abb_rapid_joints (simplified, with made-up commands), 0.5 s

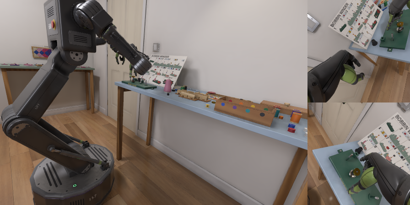R joints 44 26 -58 113 30 -81 39, 458 -25 875, 1 1 -100, 89 46 2, 71, tips 15 -11 123, 15 105 124, 6 44 74, -10 41 66, -22 40 57. L joints 55 57 -47 99 78 -67 -8, 525 262 954, 1 0 -100, -77 64 0, 13, tips 15 -27 124, 15 -67 125, 6 -44 74, -10 -41 66, -21 -40 60. Torso joints 422. Base. Camera -280 -934 1005, 72 64 -28, 68 -72 9
T_ROB_R: MoveAbsJ [44.3,26.1,-58.1,113.4,29.8,-80.7,38.9], v10, fine, tool0;
T_ROB_R: g_MoveTo 70.7;
T_ROB_R: Set_thumb [15.0,-11.1,123.3];
T_ROB_R: Set_index [15.4,105.3,123.8];
T_ROB_R: Set_middle [5.9,43.8,74.1];
T_ROB_R: Set_ring [-9.7,40.5,65.6];
T_ROB_R: Set_little [-21.8,40.1,57.1];
T_ROB_L: MoveAbsJ [54.9,56.9,-47.3,98.6,77.6,-67.2,-7.7], v10, fine, tool0;
T_ROB_L: g_MoveTo 12.7;
T_ROB_L: Set_thumb [14.9,-27.5,123.8];
T_ROB_L: Set_index [15.2,-66.8,125.4];
T_ROB_L: Set_middle [6.1,-43.6,73.8];
T_ROB_L: Set_ring [-9.6,-40.6,66.3];
T_ROB_L: Set_little [-20.9,-39.5,59.8];
Set_torso [421.6];
Set_base [0.0,0.0,0.0];

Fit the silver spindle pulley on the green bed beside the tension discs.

T_ROB_R: MoveAbsJ [47.8,29.8,-54.0,110.5,38.2,-78.6,31.6], v100, fine, tool0;
T_ROB_R: g_MoveTo 31.1;
T_ROB_R: Set_thumb [15.2,17.1,124.5];
T_ROB_R: Set_index [15.2,79.0,125.1];
T_ROB_R: Set_middle [5.7,43.8,74.5];
T_ROB_R: Set_ring [-9.7,40.6,65.8];
T_ROB_R: Set_little [-20.8,39.1,60.0];
T_ROB_L: MoveAbsJ [54.9,56.9,-47.3,98.7,77.5,-67.2,-7.6], v10, fine, tool0;
T_ROB_L: g_MoveTo 12.5;
T_ROB_L: Set_index [15.3,-66.7,125.4];
T_ROB_L: Set_middle [6.0,-43.9,73.9];
T_ROB_L: Set_ring [-9.6,-40.7,65.9];
T_ROB_L: Set_little [-21.3,-39.3,59.2];
Set_base [0.0,-0.1,0.0];
